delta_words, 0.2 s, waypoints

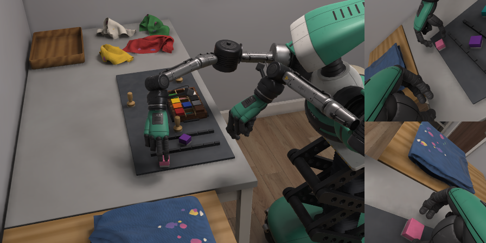R -94 861 1089, -1 100 -1, 0 -1 -100, 42, tips 15 18 125, 24 75 126, 6 75 126, -10 40 66, -21 39 60. L 149 779 1065, 2 100 0, 97 -2 23, 15, tips 15 -32 125, 24 -62 126, 6 -62 125, -10 -40 66, -21 -39 59. Base. Camera 1721, -2 56 83, 100 4 0

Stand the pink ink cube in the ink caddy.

R down 12 close 1t500502500i500499500m500498500r500500500l500500500 L right 0 tipnear 1 tipleft 1 open 1t500500500i500500500m500500500r499500500l500500500 B499500500
